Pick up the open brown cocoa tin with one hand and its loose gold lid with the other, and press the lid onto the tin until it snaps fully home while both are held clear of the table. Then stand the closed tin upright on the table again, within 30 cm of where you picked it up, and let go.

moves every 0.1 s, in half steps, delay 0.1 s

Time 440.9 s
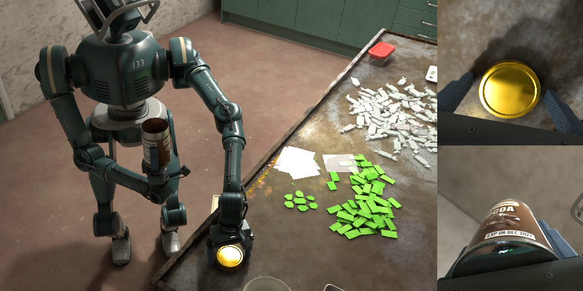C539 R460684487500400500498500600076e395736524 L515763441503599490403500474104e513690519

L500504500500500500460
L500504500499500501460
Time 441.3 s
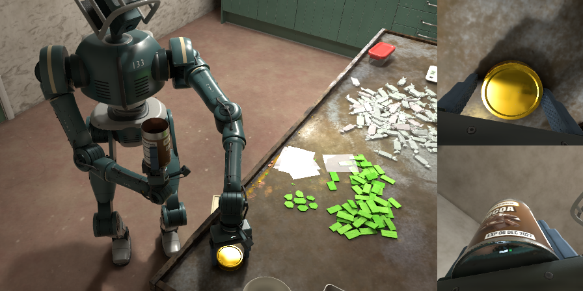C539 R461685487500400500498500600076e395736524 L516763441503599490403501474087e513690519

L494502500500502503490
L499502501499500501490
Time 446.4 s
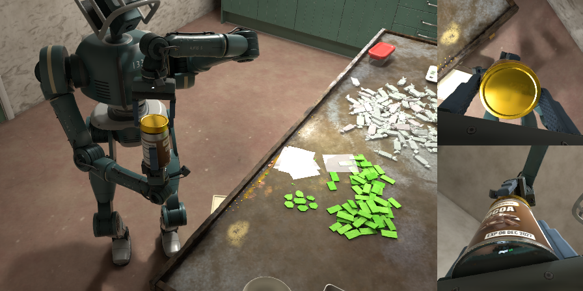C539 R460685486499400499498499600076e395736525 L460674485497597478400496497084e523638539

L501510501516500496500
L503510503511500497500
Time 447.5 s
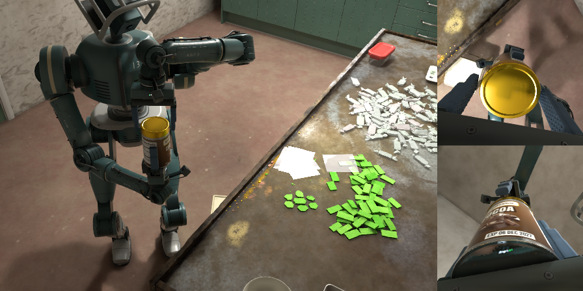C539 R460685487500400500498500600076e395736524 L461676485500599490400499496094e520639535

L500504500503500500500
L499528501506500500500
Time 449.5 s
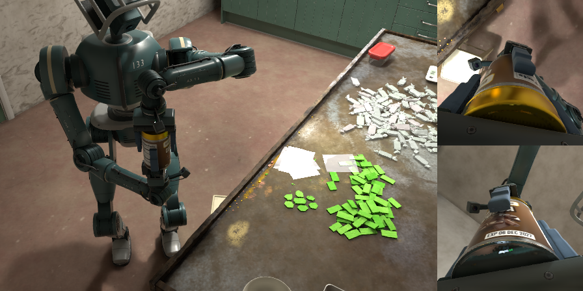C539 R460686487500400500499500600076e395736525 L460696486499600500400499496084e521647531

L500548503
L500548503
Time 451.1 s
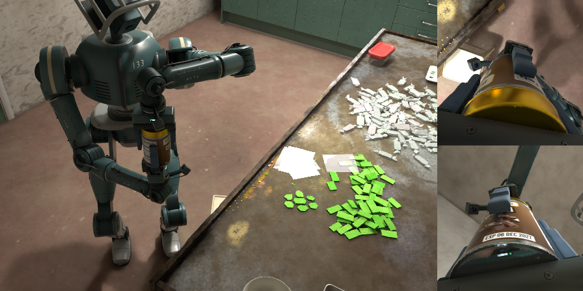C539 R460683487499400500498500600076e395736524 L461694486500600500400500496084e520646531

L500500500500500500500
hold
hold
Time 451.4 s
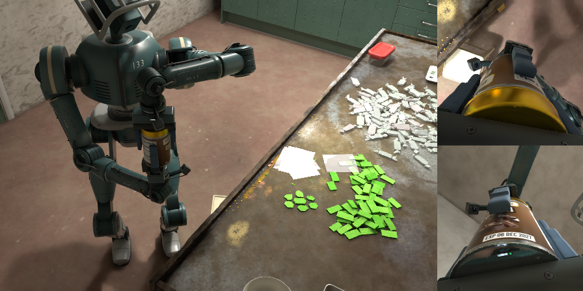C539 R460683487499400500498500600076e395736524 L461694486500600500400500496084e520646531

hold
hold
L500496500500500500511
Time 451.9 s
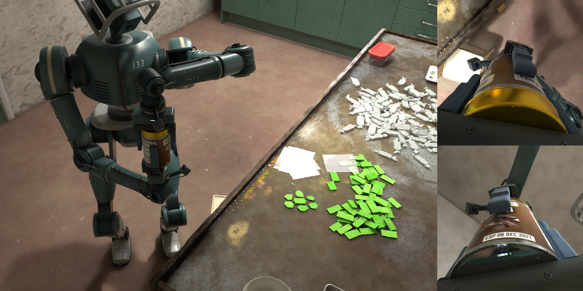C539 R461684487500400500498500600076e395736524 L461694486501600500400501496086e520646531

hold
L500500500497500500500
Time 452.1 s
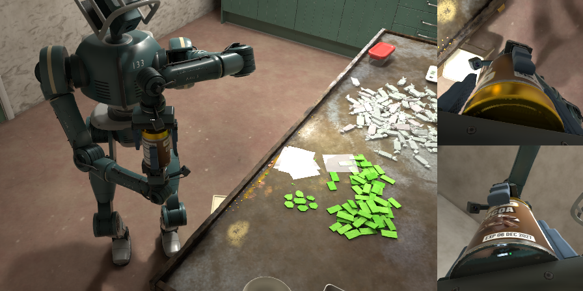C539 R460685487500400500498500600076e395736524 L461694486501600500400501496095e520646531

L500494500486500500500
L500488500475500500500
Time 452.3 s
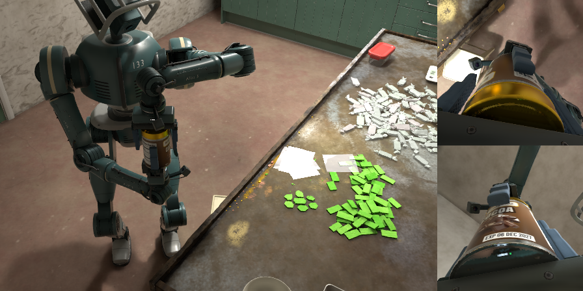C539 R460685487500400500498500600076e395736524 L461694486501600500400501496095e520646531

L500486500467500498500
L500488497465500498500
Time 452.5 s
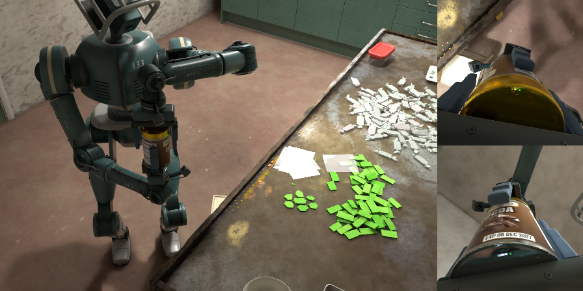C539 R460685487500400500498500600076e395736524 L461693486501600491400500496095e522645533

L500490497465500498500
L501490499465500498500
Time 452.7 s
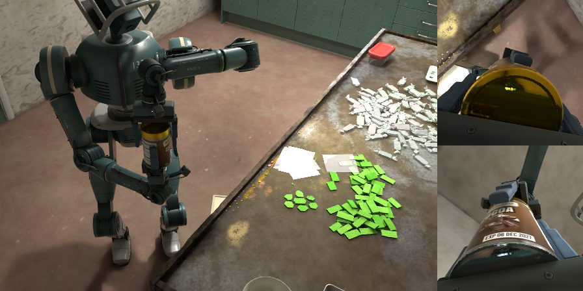C539 R460685487500400500498500600076e395736524 L460691485501598478400500496095e524644536

L501492499466500497500
L501492496466498497500e514488523
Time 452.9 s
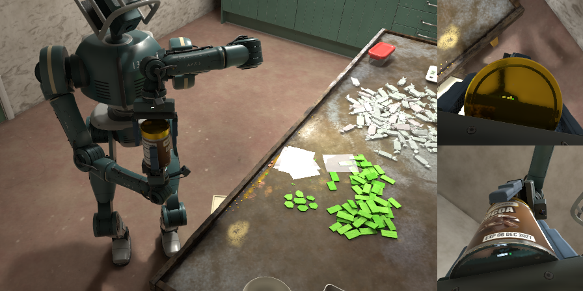C539 R460685487500400500498500600076e395736524 L461690485502594466400501496095e526643539

L501494496466498500500e512490521
L501494496465500498500
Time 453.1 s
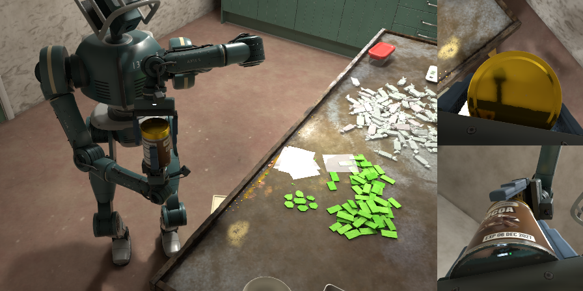C539 R460685487500400500498500600076e395736524 L461690485503589454400501495095e528642541

L501498496466500497500
L500498494465500498500
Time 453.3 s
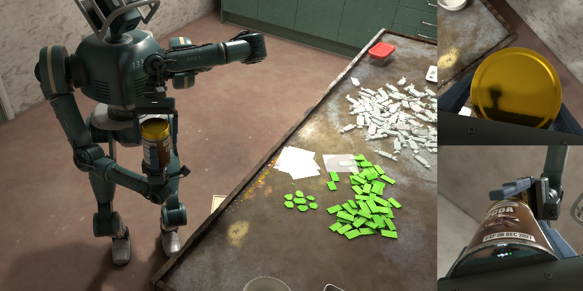C539 R460684487500400500498500600076e395736524 L461689484503582443400501495095e529641543

L500500494466500500500
L500500494466500500500
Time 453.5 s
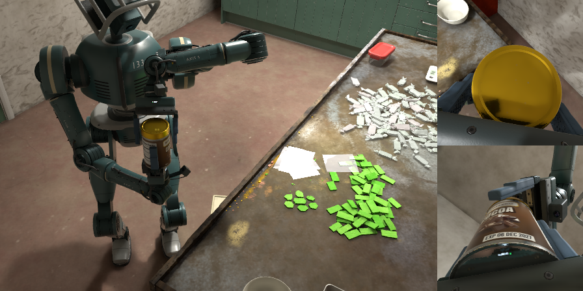C539 R460685487500400500498500600076e395736524 L461689484504574433400501495095e530641544

L500498494469500500500
L501498496473500498500
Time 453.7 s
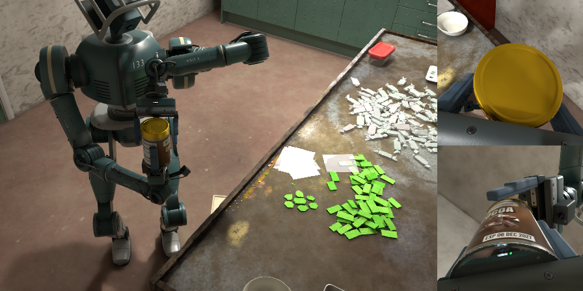C539 R461685487500400500498500600076e395736524 L461689483504565424400501495095e531642544

L501500499484500498500
hold
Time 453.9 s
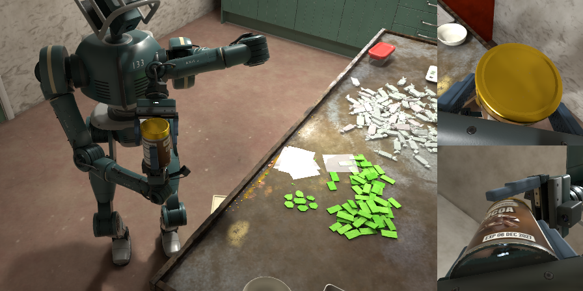C539 R460685487500400500498500600076e395736524 L461688483504557418400500496095e531643543

hold
L500500500500500500460
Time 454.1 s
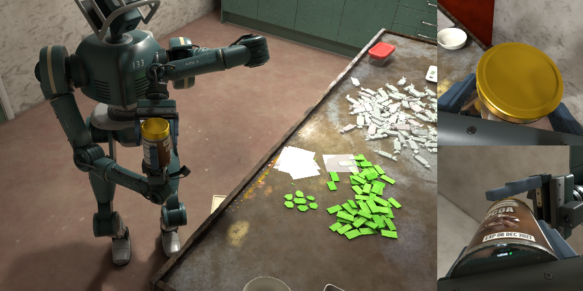C539 R460685487500400500498500600076e395736524 L461688483504555417400500496095e531644543

L500500500500500500460
L500500500500500500460
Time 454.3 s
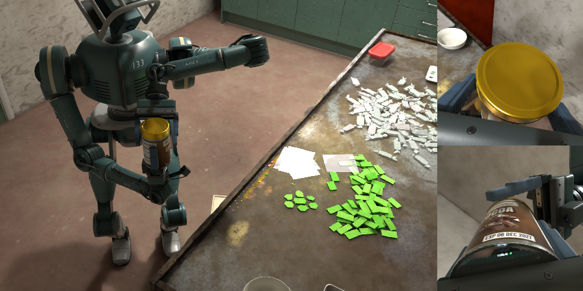C539 R460685487500400500498500600076e395736524 L461688483504555417400500496090e531644543

L500500500500500500460
L501500499500498500490
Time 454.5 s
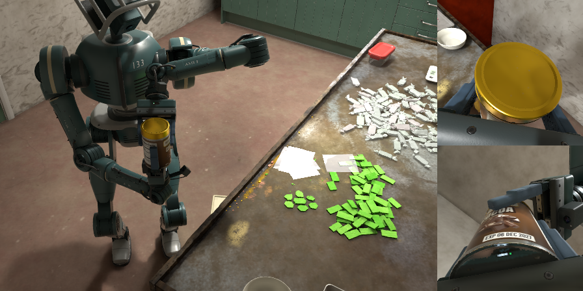C539 R461685487500400500498500600076e395736524 L461688483504555417400500496077e531644543

L500500500500498500490
L500500500500500500490
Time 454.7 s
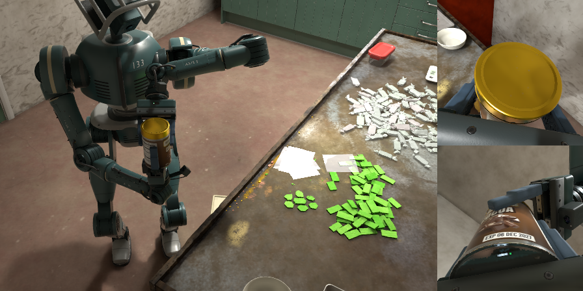C539 R461685487500400500498500600076e395736524 L461689483504555417400500496077e531644543

L501500501500500500500e499494504
hold
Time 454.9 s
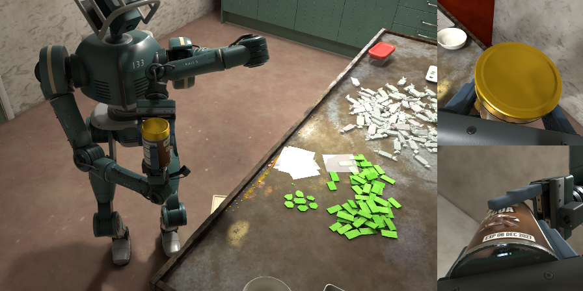C539 R461685487500400500498500600076e395736524 L460688483504555417400500496077e531644543

hold
hold
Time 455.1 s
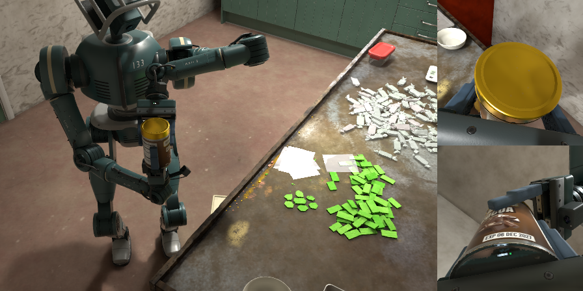C539 R461685487500400500498500600076e395736524 L461688483504555417400500496077e531643543

hold
hold
R500500500500500500500
hold
hold
L500498500
R500500500
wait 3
R500500500500500500520
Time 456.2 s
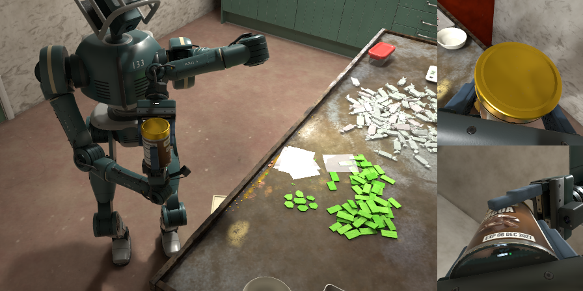C539 R461685487500400500498500600076e396736524 L461689483504555417400500496077e531643543

hold
hold
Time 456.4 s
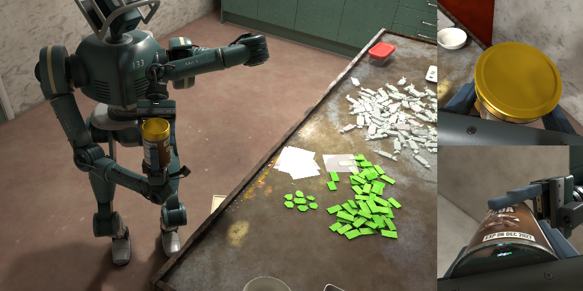C539 R461685487500400500498500600084e396736524 L461689483504555417400500495077e531643543

hold
R499498501500500500514
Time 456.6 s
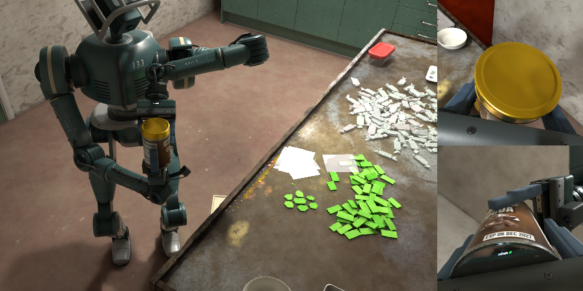C539 R461685487500400500498500600096e396736524 L461689483504555417400500495077e531643543

L506488500
L513474502
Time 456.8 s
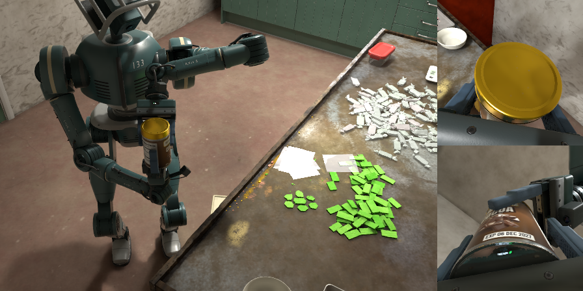C539 R461685487500400500498500600109e395736524 L461688483504555417400500495077e531643543

L533474502
L552484502
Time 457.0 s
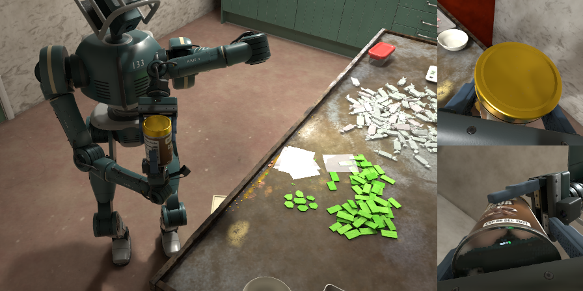C539 R461685487500400500498500600110e395736524 L463685483504555417400500495077e532643545

R503502500 L576494501
L595500500500498500500e562546584
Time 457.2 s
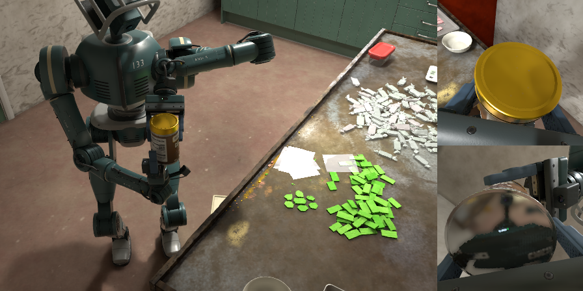C539 R461685487500400500498500600110e395736524 L469684483504555417400500496077e537645550

L602516499500494500500e555552583
L599532493499490499500e546556570
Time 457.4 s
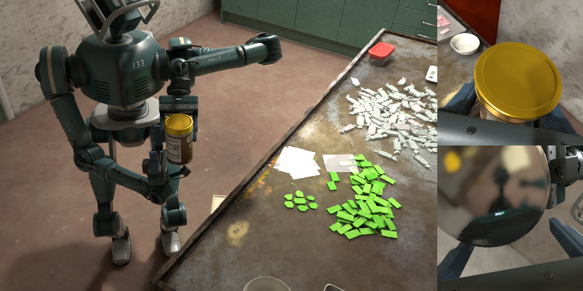C539 R461685487500400500498500600110e396736524 L480685483505555417400500494077e543650559

L594552487499486499500e533556551
L585566484500482500500e522550534
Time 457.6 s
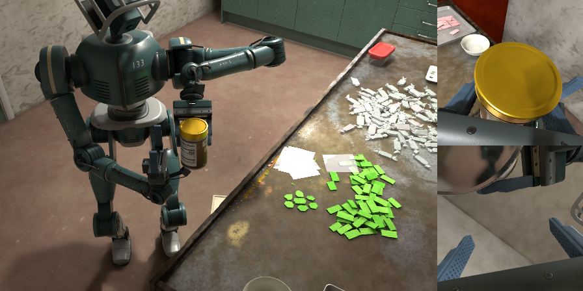C539 R461685487500400500498500600110e396736524 L490689482508555417400501491077e548656567

L578574483500480500500e515542521
L574578481500480500500e510536513
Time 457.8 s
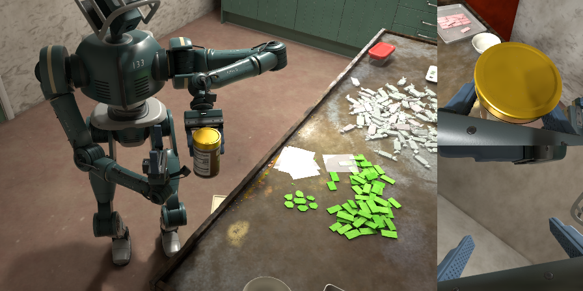C539 R461685487500400500498500600110e396736524 L499697480514555418401500484077e551661570

L574580481500480500500e507532507
L574580481500480500500
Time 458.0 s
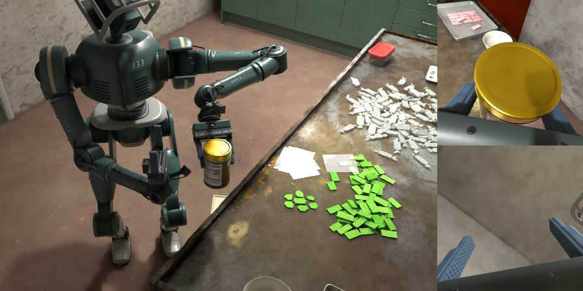C539 R461685487500400500498500600110e396736524 L507705478520555419403501477077e552665572

L574578481500480500500
L575578483500480500500
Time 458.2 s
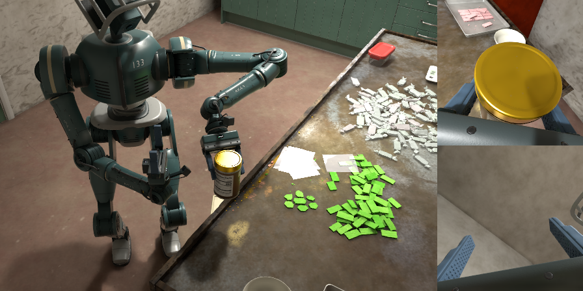C539 R461685487500400500498500600110e396736524 L515714476525555420405501470077e552669572

L571576484500480500500
L564572485500482500500
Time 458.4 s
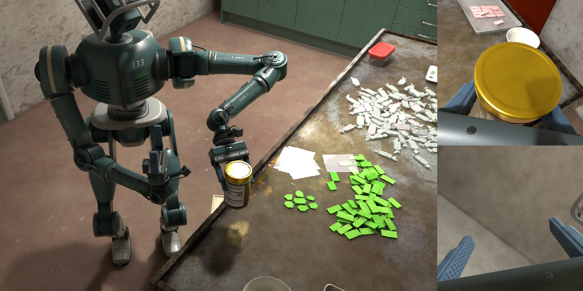C539 R461685487500400500498500600110e396736524 L523723474531555422407501463077e553672572

L550566488500486500500e497512483
L535558491500492500500e496510482
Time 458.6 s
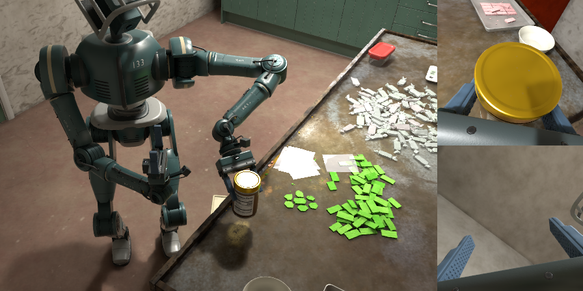C539 R461685487500400500498500600110e396736524 L529731472536555425410501457077e553674571

L523552495500494500500e496510482
L513554499
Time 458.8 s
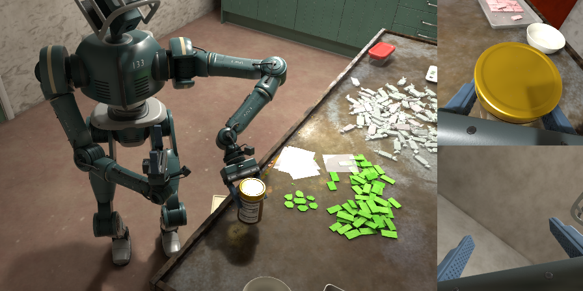C539 R461685487500400500498500600110e396736524 L533737471538555425411501455077e552675569

L507548499
L506540500
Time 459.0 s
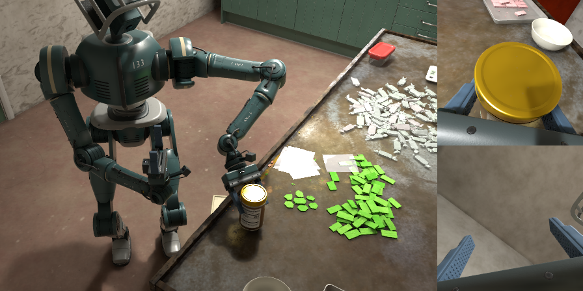C539 R461685487500400500498500600110e396736524 L534743471539555426411501454077e552677567

L503524500
hold
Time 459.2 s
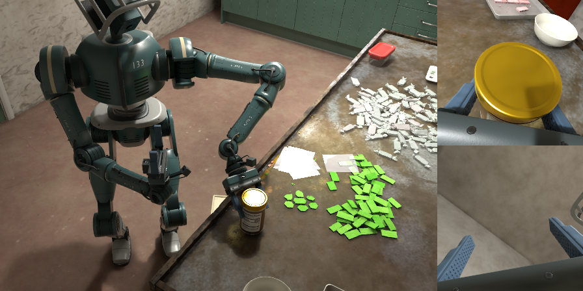C539 R461685487500400500498500600110e396736524 L534746471538555426411501454077e551678565

hold
R500500500 L500500500500500500500
hold
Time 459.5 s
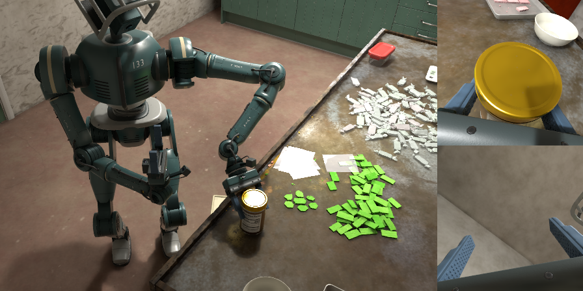C539 R461685487500400500498500600110e396736524 L534746471539555426411501454077e551679565

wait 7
L500500500500500500520
hold
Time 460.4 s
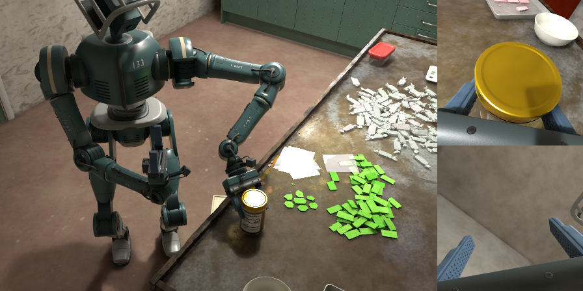C539 R461685487500400500498500600110e395736524 L534746471539555426411501454076e551679565

hold
hold
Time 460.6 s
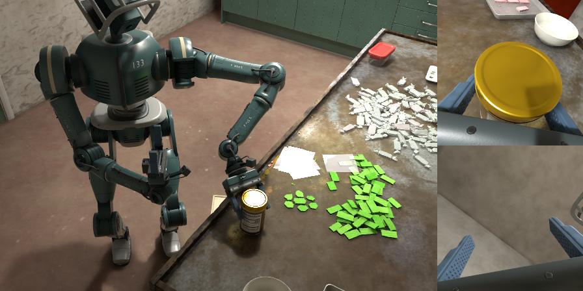C539 R461685487500400500498500600110e395736524 L534746471539555426411501454092e551679565

L497494508500500500514
L485482531
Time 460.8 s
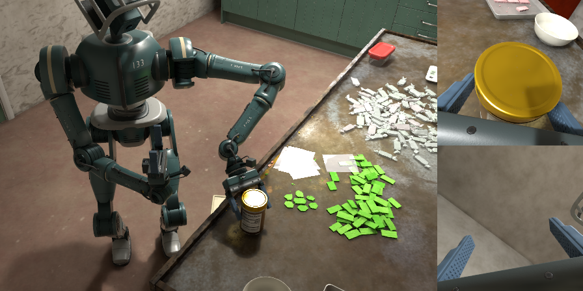C539 R461685487500400500498500600110e395736524 L534746471539555426411501454096e551679565

L474464551
L467446563
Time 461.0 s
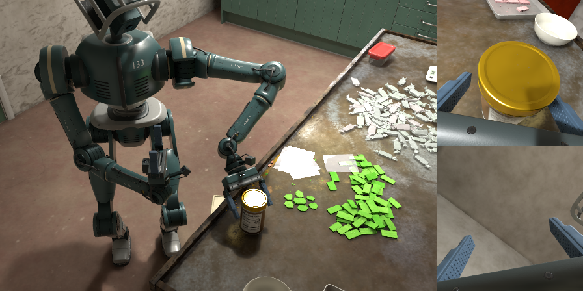C539 R461685487500400500498500600110e395736524 L533745474538555426411501454110e552679567

L465434567
L467430566
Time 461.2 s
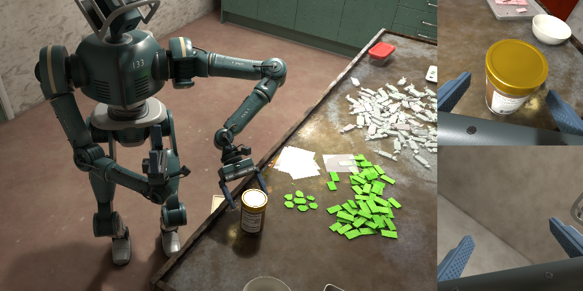C539 R461685487500400500498500600110e395736524 L530739480538555426411501454110e553678573

L469436558
L477448545
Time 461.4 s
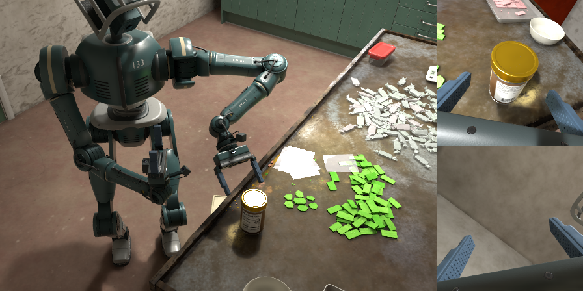C539 R461685487500400500498500600110e395736524 L526732487538555426411501454110e554677580

L484464529
L493484515
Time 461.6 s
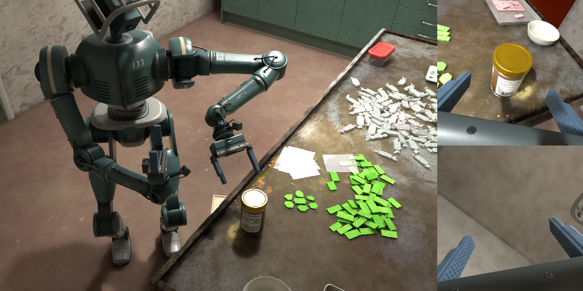C539 R461685487500400500498500600110e395736524 L523726492538555426411501454110e554677584

L499496504
hold
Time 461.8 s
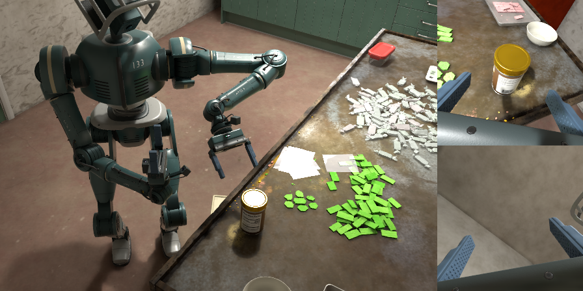C539 R461685487500400500498500600110e395736524 L522724494539555426411501454110e554677586

hold
hold
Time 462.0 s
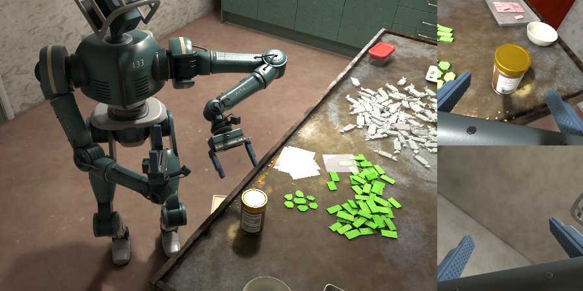C539 R461685487500400500498500600110e395736524 L522724494539555426411501454110e554677586

hold
hold
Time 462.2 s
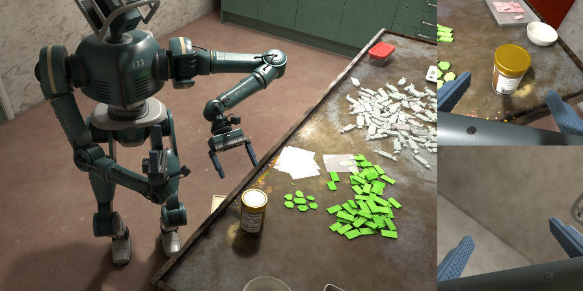C539 R461685487500400500498500600110e395736524 L522724494539555426411501454110e554677586

hold
hold
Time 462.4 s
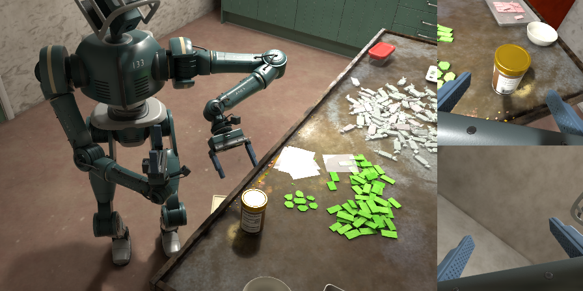C539 R461685487500400500498500600110e395736524 L522724494539555426411501454110e554677586

hold
hold
